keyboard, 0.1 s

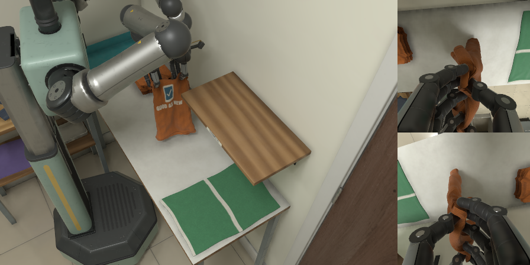R -160 1041 1077, 10 99 3, -38 2 92, 4, tips 0 -14 144, 23 -1 144, 0 8 147, -23 -2 146. L -63 1042 1118, -3 100 -4, 39 -2 -92, 3, tips 0 11 144, 23 -2 146, 0 -11 147, -23 1 144. Base. Camera 2130, 1 78 62, 100 -1 0

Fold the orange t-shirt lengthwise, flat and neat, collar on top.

R> x4 L> x3
